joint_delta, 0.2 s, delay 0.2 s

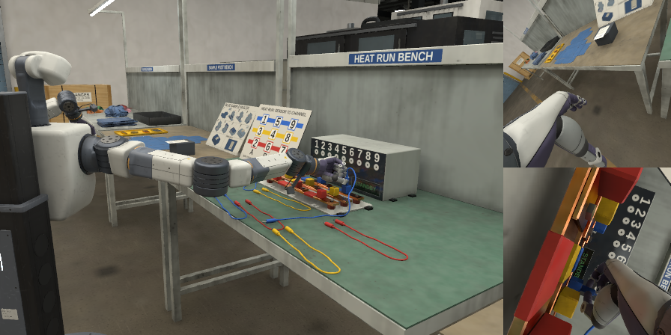R joints 105 113 -103 71 29 -27 -18, 255 -964 891, -20 -92 -34, 98 -22 1, 0, tips 16 38 105, 18 58 108, 6 45 63, -10 43 56, -22 42 51. L joints 89 36 -66 105 61 -97 60, 581 130 944, 0 0 -100, -100 0 0, 96, tips 15 12 123, 21 -106 124, 4 -106 125, -13 -107 122, -28 -104 102. Torso joints 509. Base. Camera -1062 -751 1252, 97 9 -23, 9 -100 0

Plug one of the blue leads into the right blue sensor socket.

R489499513502510494489503t500496501i499504500m500500500r500500500l500500500 L501500500500500499500500 B500500500
